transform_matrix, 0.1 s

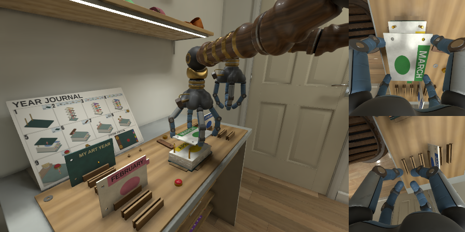R 508 -247 986, 0 0 -100, 45 -89 0, 34, tips 0 -27 179, 27 0 179, 0 27 179, -27 0 178. L 550 -14 910, 0 1 -100, 71 71 1, 150, tips 0 88 179, 80 -1 179, 2 -81 179, -83 2 179. Base. Camera 249 504 1168, 59 -75 -30, -79 -61 -1
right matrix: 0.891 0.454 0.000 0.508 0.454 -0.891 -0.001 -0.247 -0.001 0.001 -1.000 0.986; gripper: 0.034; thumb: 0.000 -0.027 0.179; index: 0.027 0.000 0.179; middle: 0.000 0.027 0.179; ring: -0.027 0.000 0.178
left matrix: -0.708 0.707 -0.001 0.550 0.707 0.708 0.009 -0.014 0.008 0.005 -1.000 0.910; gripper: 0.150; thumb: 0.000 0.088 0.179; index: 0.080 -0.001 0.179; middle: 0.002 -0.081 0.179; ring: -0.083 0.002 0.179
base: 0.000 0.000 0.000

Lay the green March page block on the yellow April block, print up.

right matrix: 0.891 0.454 0.000 0.507 0.454 -0.891 -0.001 -0.247 0.000 0.001 -1.000 0.986; ring: -0.027 0.000 0.179
left matrix: -0.714 0.700 -0.001 0.551 0.700 0.714 0.002 -0.001 0.002 0.000 -1.000 0.904; gripper: 0.134; thumb: 0.000 0.080 0.180; index: 0.069 0.006 0.179; middle: -0.006 -0.070 0.179; ring: -0.072 -0.007 0.179
